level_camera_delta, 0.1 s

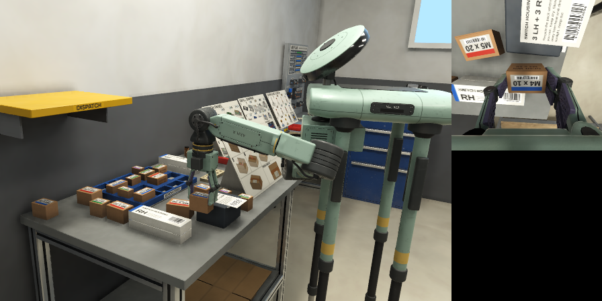R -60 437 1056, 0 100 0, 91 0 -41, 65. Base. Camera 553, 1 26 97, 100 -4 0

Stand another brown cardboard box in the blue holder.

R489463528500489500492 B500500500
